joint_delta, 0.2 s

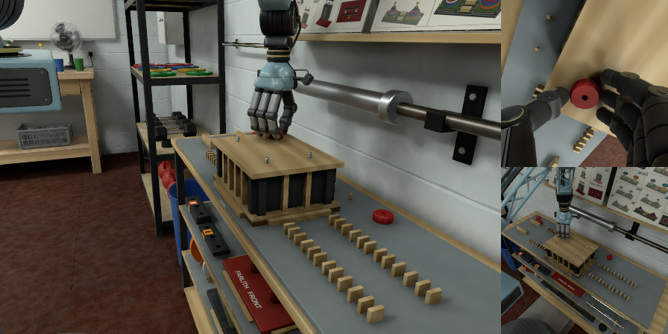R joints 23 47 36 109 -45 39 -159, 699 35 159, 0 0 -100, -94 -35 0, 41, tips 0 -33 176, 30 29 178, 0 32 179, -30 29 178. Torso joints 586. Camera 179 -799 389, 44 83 -33, 88 -47 1

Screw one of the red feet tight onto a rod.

R500499499501502499504484t500513496i500495499m500493498r500495499
